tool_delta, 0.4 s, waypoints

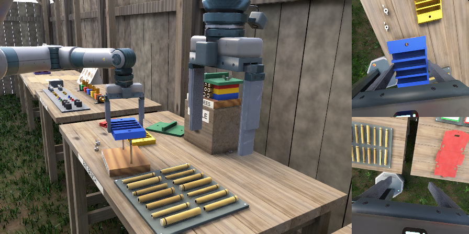R 77 174 503, 0 100 0, 51 0 -86, 128. L -185 358 1090, 0 100 0, 93 0 36, 110. Base. Camera 495, 1 28 96, 100 -2 0

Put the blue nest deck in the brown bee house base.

R499500500500500500500 L500503524499500500488 B500500500
